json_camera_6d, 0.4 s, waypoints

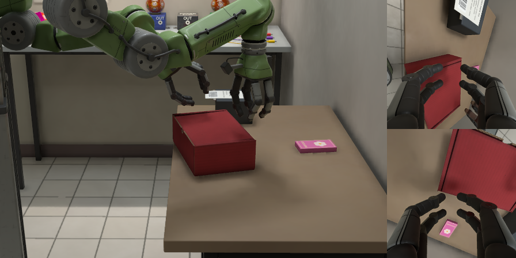R 143 -42 1473, 0 93 36, -55 -30 78, 21, tips 18 -18 147, 18 18 147, -18 18 146, -18 -19 147. L 8 -97 1627, 62 69 37, 77 -63 -10, 33, tips 18 24 146, 18 -25 147, -18 -25 147, -18 25 147. Base. Camera 625, 0 -93 -36
{"right": {"position": [0.143, -0.042, 1.473], "rotation": [-0.835, 0.194, -0.515, -0.551, -0.298, 0.780], "gripper": 0.021, "thumb": [0.018, -0.018, 0.147], "index": [0.018, 0.018, 0.147], "middle": [-0.018, 0.018, 0.146], "ring": [-0.018, -0.019, 0.147]}, "left": {"position": [0.008, -0.097, 1.627], "rotation": [-0.169, -0.345, 0.923, 0.768, -0.633, -0.096], "gripper": 0.033, "thumb": [0.018, 0.024, 0.146], "index": [0.018, -0.025, 0.147], "middle": [-0.018, -0.025, 0.147], "ring": [-0.018, 0.025, 0.147]}, "base": [0.000, 0.000, 0.000]}

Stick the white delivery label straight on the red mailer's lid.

{"right": {"position": [0.142, -0.043, 1.474], "rotation": [-0.835, 0.195, -0.514, -0.550, -0.295, 0.782], "gripper": 0.021, "thumb": [0.018, -0.019, 0.147], "index": [0.018, 0.018, 0.147], "middle": [-0.018, 0.018, 0.146], "ring": [-0.018, -0.019, 0.147]}, "left": {"position": [0.012, -0.103, 1.638], "rotation": [-0.166, -0.347, 0.923, 0.776, -0.623, -0.095], "gripper": 0.032, "thumb": [0.019, 0.025, 0.146], "index": [0.018, -0.024, 0.147], "middle": [-0.018, -0.024, 0.147], "ring": [-0.018, 0.024, 0.147]}, "base": [0.000, 0.000, 0.000]}
